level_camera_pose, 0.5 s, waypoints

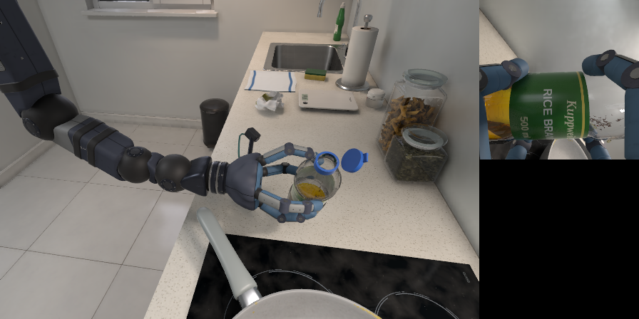R 121 332 359, 99 0 -17, -16 -24 -96, 82, tips 0 -51 146, 47 -7 146, -5 47 146, -48 4 146. Base. Camera 488, -1 60 80, 100 1 0
R530583340599500483484476404082t500500500i500500500m500500500r500500500 B500500500

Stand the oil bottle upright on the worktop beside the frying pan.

R532584369599500484487437423067t500509498i480507496m505480496r520496496
